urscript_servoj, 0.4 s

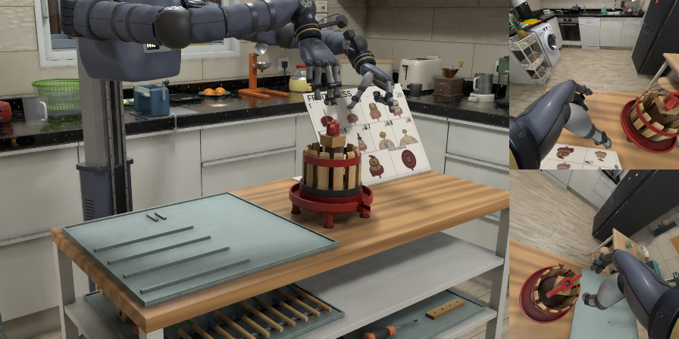R joints 85 9 -79 65 44 -98 88, 684 -72 302, 0 0 -100, 78 -63 0, 50, tips 15 14 124, 23 79 125, 6 79 125, -10 41 66, -21 40 59. L joints 76 40 -80 68 91 -39 34, 718 174 246, 0 -57 -82, -100 0 0, 70, tips 15 12 123, 15 -103 125, 6 -44 74, -10 -40 66, -21 -39 59. Torso joints 881. Base. Camera 1230 -1312 499, -49 83 -27, 86 51 0
servoj([1.4889, 0.1626, -1.3701, 1.1319, 0.7677, -1.7122, 1.5413]) # right
rq_move(122) # right
set_thumb([0.015, 0.014, 0.124]) # right
set_index([0.023, 0.079, 0.125]) # right
set_middle([0.006, 0.079, 0.125]) # right
set_ring([-0.010, 0.041, 0.066]) # right
set_little([-0.021, 0.040, 0.059]) # right
servoj([1.3204, 0.6936, -1.3923, 1.1824, 1.5928, -0.6741, 0.5849]) # left
rq_move(68) # left
set_thumb([0.015, 0.012, 0.123]) # left
set_index([0.015, -0.103, 0.125]) # left
set_middle([0.006, -0.044, 0.074]) # left
set_ring([-0.010, -0.040, 0.066]) # left
set_little([-0.021, -0.039, 0.059]) # left
set_torso([0.881])
set_base([0.000, 0.000, 0.0000])

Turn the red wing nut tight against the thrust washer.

servoj([1.4842, 0.2377, -1.3564, 1.2336, 0.7743, -1.7320, 1.5358]) # right
rq_move(121) # right
set_ring([-0.010, 0.041, 0.065]) # right
servoj([1.3196, 0.7138, -1.3859, 1.1992, 1.5967, -0.6804, 0.5795]) # left
set_index([0.015, -0.105, 0.124]) # left
set_middle([0.006, -0.044, 0.073]) # left
set_little([-0.022, -0.039, 0.058]) # left
set_base([0.000, 0.000, -0.0002])
